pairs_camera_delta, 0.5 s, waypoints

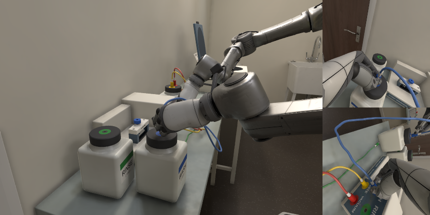R 68 26 909, -46 60 66, -34 57 -75, 3, tips 16 36 134, 18 61 133, 7 49 67, -11 47 60. L 5 46 578, -28 36 89, 93 -13 34, 2, tips 17 -39 134, 17 -64 136, 7 -49 67, -11 -47 60. Base. Camera 452, 0 -94 -33

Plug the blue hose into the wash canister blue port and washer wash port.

R: position x=+14 y=-10 z=-12 rotation rx=+0.6 ry=-1.2 rz=+1.2 grip=-3 thumb thumb_x=+5 thumb_y=+38 thumb_z=-18 index index_x=+6 index_y=-32 index_z=-18 middle middle_x=+0 middle_y=+0 middle_z=+0 ring ring_x=+0 ring_y=+0 ring_z=+0 | L: position x=-2 y=+5 z=+2 rotation rx=-0.1 ry=+0.1 rz=-0.5 grip=-2 thumb thumb_x=+7 thumb_y=-38 thumb_z=-19 index index_x=+7 index_y=+40 index_z=-23 middle middle_x=+0 middle_y=+0 middle_z=+0 ring ring_x=+0 ring_y=+0 ring_z=+0 | base forward=+1 left=+0 turn_left=+0.0
